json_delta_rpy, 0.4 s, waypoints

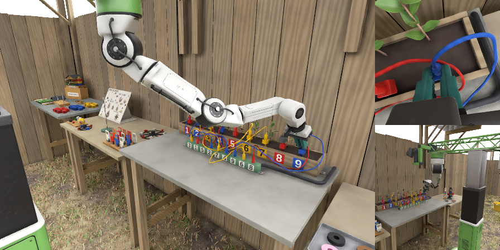R 951 -415 131, 57 -8 -82, -14 -99 0, 13. Base. Camera -93 -712 538, 68 67 -30, 70 -72 -2

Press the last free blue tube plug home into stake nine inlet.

{"arm": {"position": {"x": -3.2, "y": 0.5, "z": -23.7}, "rotation": {"roll": 0.4, "pitch": 1.9, "yaw": -0.3}, "grip": 0.00}, "base": {"forward": 0.2, "left": -0.2, "turn_left": -0.1}}
